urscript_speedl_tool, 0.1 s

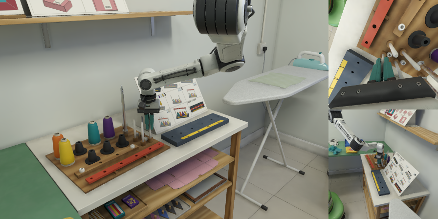R -76 508 1059, 0 100 0, -100 0 6, 9. Base. Camera 1396, -1 38 93, 100 2 0

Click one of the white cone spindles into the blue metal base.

speedl(in_tool([0.007, -0.008, -0.109, 0.00, 0.00, 0.00]), a=5)
rq_move(255)
set_base([0.000, 0.000, 0.00])
